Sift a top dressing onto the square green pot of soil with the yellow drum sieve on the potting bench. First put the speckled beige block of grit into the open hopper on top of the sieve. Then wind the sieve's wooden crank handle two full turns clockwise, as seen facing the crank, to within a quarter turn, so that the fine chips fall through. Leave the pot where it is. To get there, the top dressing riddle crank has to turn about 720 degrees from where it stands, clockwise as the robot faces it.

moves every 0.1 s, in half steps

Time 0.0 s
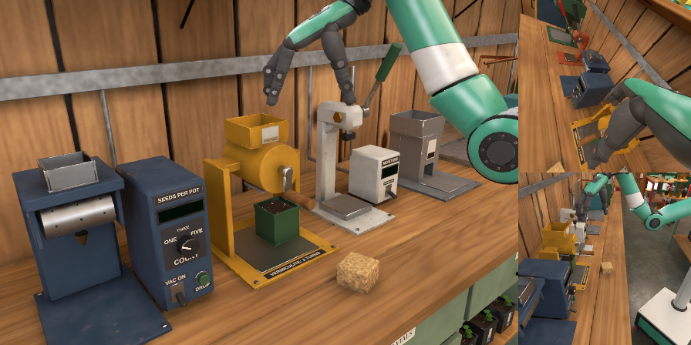C521 R523531435500600500401500516119t521486652i530630654m506630655

hold
Ri499500500m500498500
Ri497500500m500476498
Ri494500500m501446482
Ri493500499m502433454
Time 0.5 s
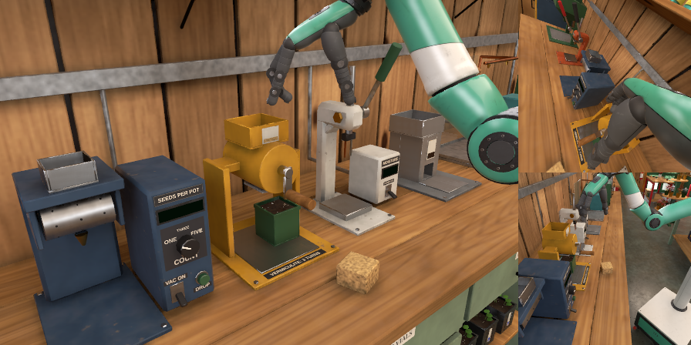C521 R523531435500600500401500516102t521486652i525629653m506589645

Rm502452448
Rm502479463
hold
Rm501498492
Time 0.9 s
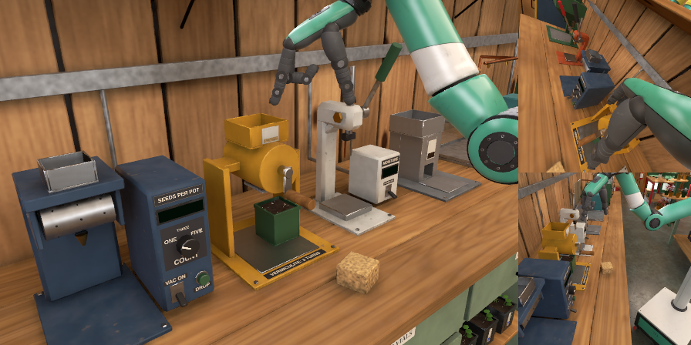C521 R523531435500600500401500516083t521486652i522625654m508554598

Ri499499500m500500494
R506508496503496503500t500506501i499494500
R517524489507490509500t500511501i500490500
R527540485512484513500t500513501
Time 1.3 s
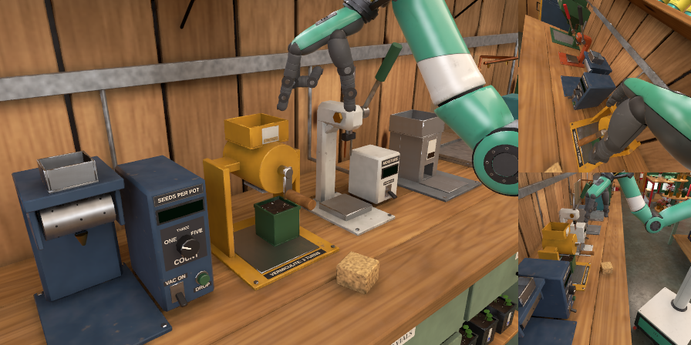C521 R525535434495600504401495511070t522495653i521615656m508555593

R535552481516478515500t500504501i500502499
R539560476517474513500t500515502i500490501m500500497
R541564477516474508500t500501500i500501500m500499500
R540568479516472504500t500510500i500490500m500500499
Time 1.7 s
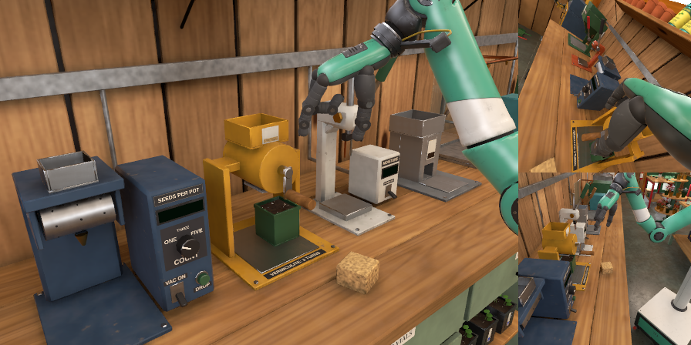C521 R533548430485598516401486490058t522504654i521612656m508554592

R539570483515470501500t500516500i501484500m500500496
R536570484513470499500t501526499i502474499m500500496
R535572486514470497500t500496499i500505499m500500502
R537572488514470497500t500483499i499519499
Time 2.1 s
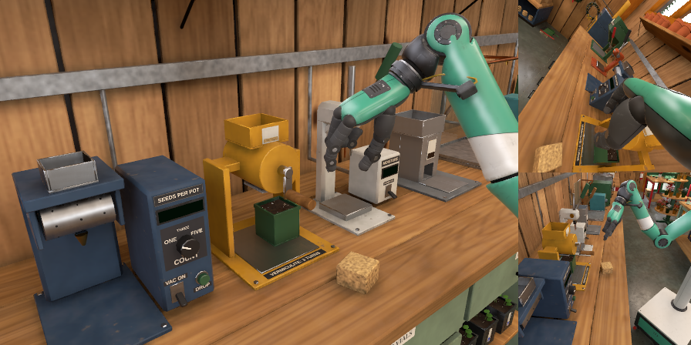C521 R541564427480595523406489467040t522517654i522599656m508554590

R534572489512470496500m500500504
R533572491511468498500
R532574495511468498500
R531574497513470501500
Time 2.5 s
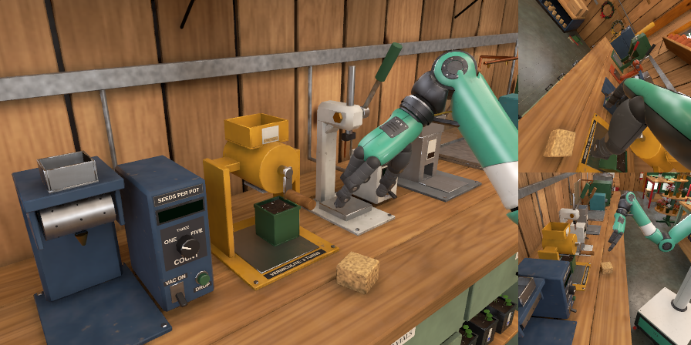C521 R548580425475593527417494444062t522502654i521614655m508554593

R531576497512470502500
R532578501512470502500
R529580503513470505500
R528574504511474504500
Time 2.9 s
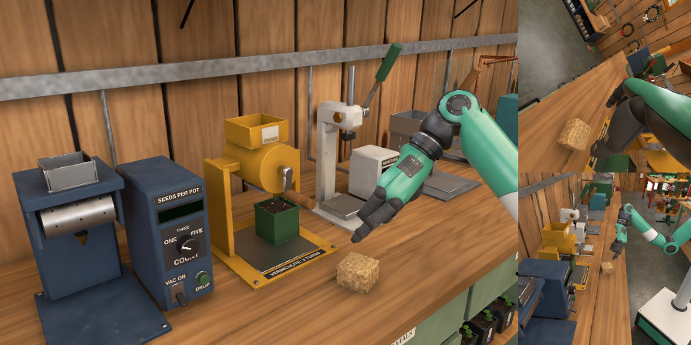C521 R555597426465589529432497426062t522502653i521614655m508554593

R522562504509478504500
R514540503508484501500
R506516500
hold
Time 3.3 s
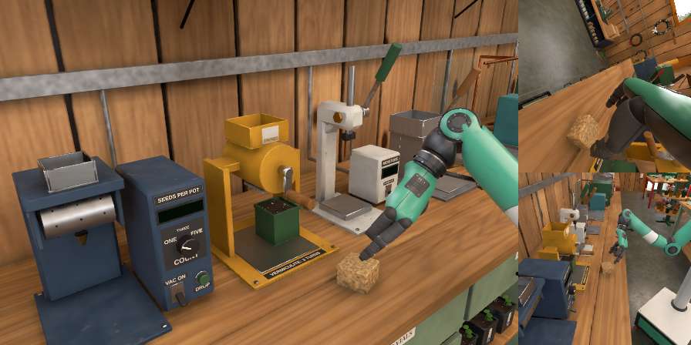C521 R557604426461587530440500420062t522502653i521614655m508554593

hold
R497502501
R490524509
R480546518500498500500
R474558522
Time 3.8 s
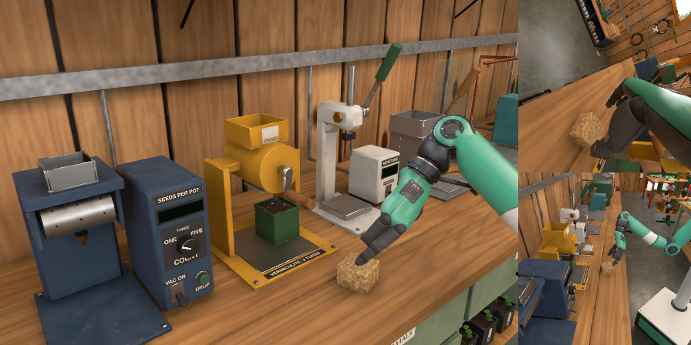C521 R555610428461587529440500420062t522502653i521614655m508554593

R474560522
R479550520500498500500
R486534514
R493516506
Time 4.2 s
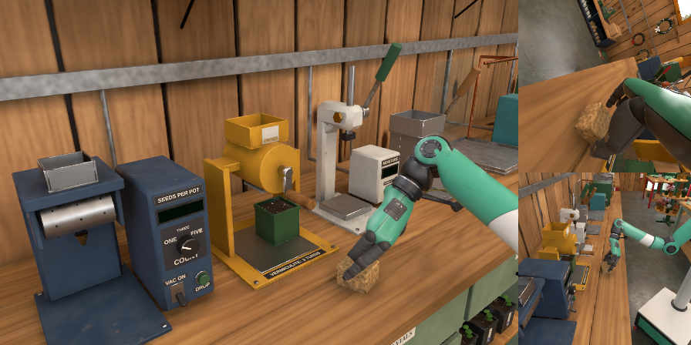C521 R550621432461588528441500419062t522502653i521614655m508554593

R497504501
hold
R500500500t500502500i500499500
Rt500508500i500493500
Rt500511500i500489500
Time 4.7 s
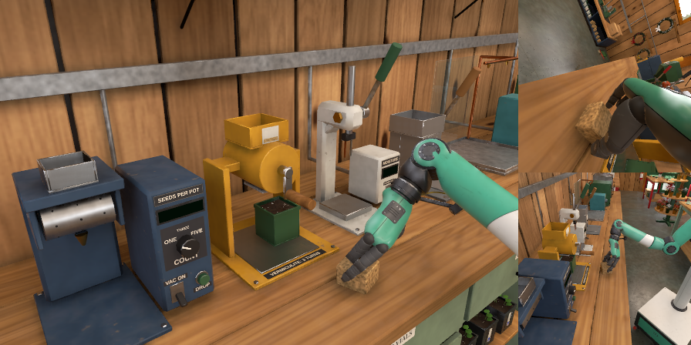C521 R550621433461587529441500419055t522506654i521610655m508554593

Rt500511500i500490500
Rt500510500i500490500
Rt499509500i500489500
Rt500498500i500500499
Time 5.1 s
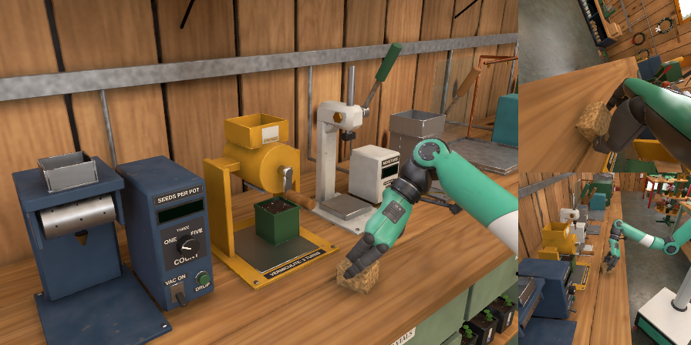C521 R550621433461587529441500419043t521514654i521601655m508554593

Rt500504499i501495499m500500499
Rt501512499i502488499m500499496
Rt501518499i502483499
Rm500500496
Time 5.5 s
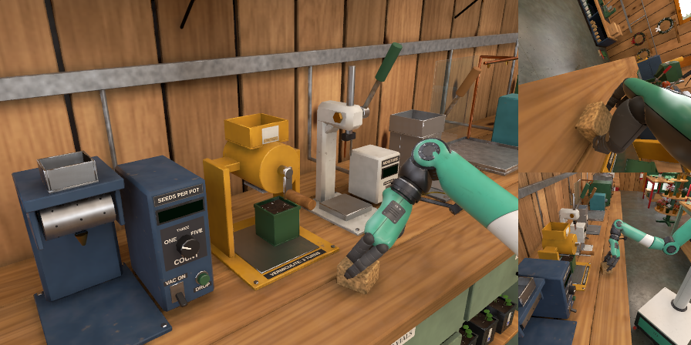C521 R550621433461587529441500419041t522515653i522599655m508553589

Rt501520498i502481498m500500496
Rm500500496
Rm500500496
Rm500500496
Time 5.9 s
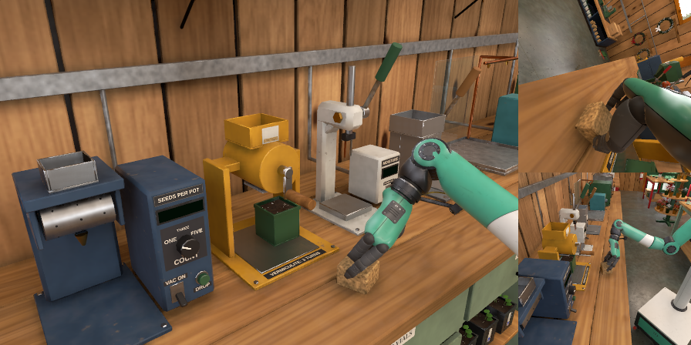C521 R550621433461587529441500419041t522515654i522599655m508554584

R500494500
R500468500501500503500t501519498m500500496
R500436500
R500410500502500501500
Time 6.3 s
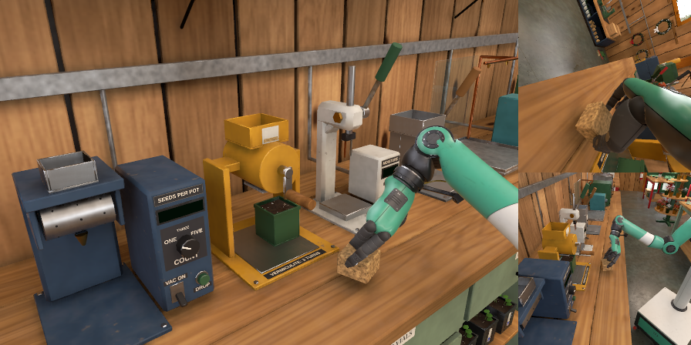C521 R550612433460587530441500419041t522515654i522600655m508554580

R500396500502500501500m500502499
R497392501
R496392505501502503500
R490394509502506505500
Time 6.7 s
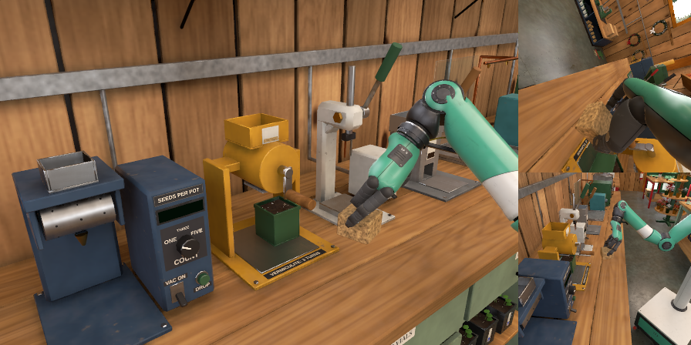C521 R549588433459586532440501420042t522515654i522600655m508556579

R484394513503508508500
R476398519502510505500
R469402525502512505500
R464402527500510504500
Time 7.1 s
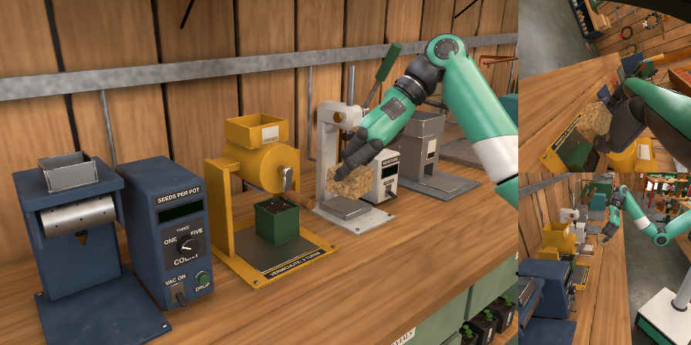C521 R543566438458583537433499425042t522515654i522600655m508556579

R463402529501510503500
R463404531501510503500
R460406532502510501500
R453410540501510498500
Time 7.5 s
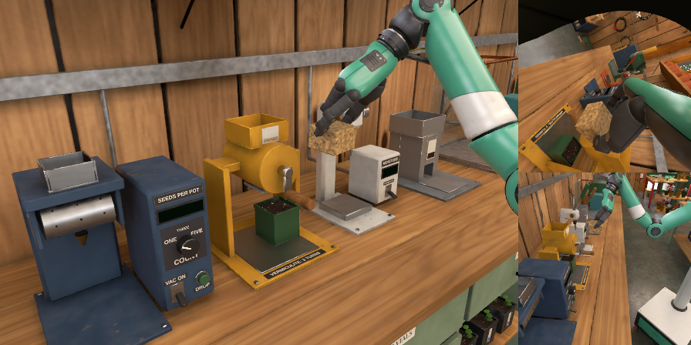C521 R535545446461583540428500431042t522515654i522600655m508556579

R444420545499510497500
R437434553501510498500
R430446559502510501500
R424462563499508502500
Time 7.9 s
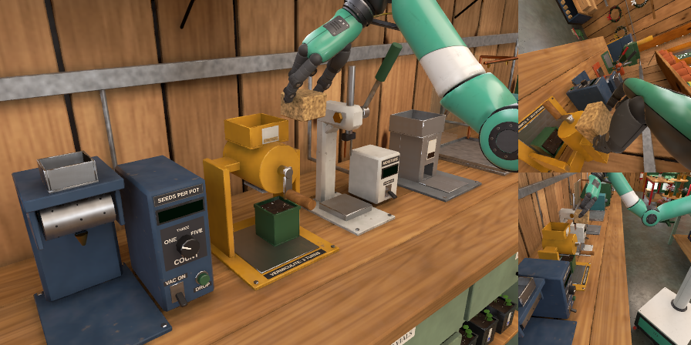C521 R520532458465584541423500436042t522515654i522600655m508556579

R423478567500508500500
R426492564500506500500
R431500557500506500500
R442504551
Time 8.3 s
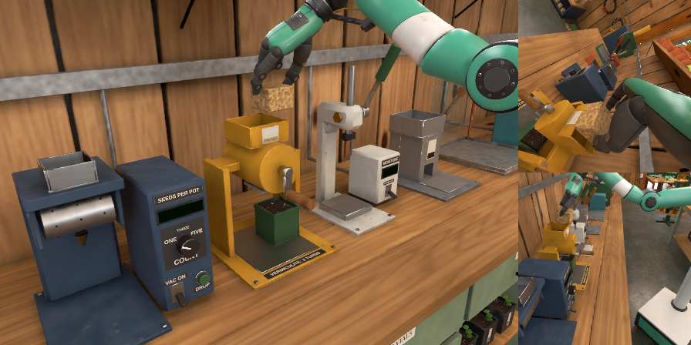C521 R504531471469586540421500439042t522515654i522600655m508556579

R453504540503504503500
R459502534503506503500
R471502525504504501500
hold
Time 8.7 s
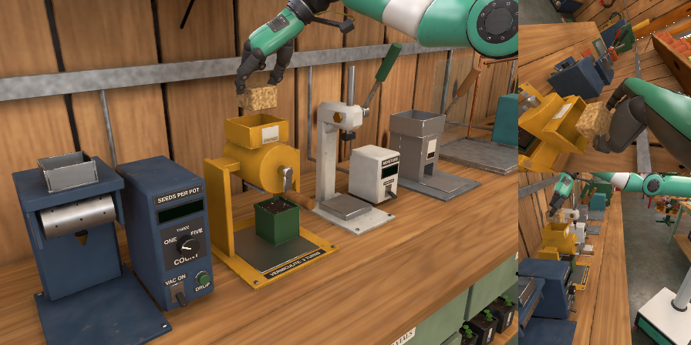C521 R497531477469585542419500441042t522515654i522600655m508556579

hold
hold
hold
R500518500
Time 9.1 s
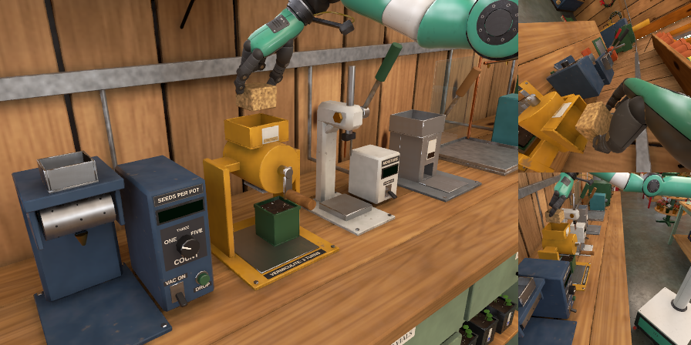C521 R497532478469585543419500441042t522515654i522600655m508556579

R498536499
R498544499
R498542499
R498540499
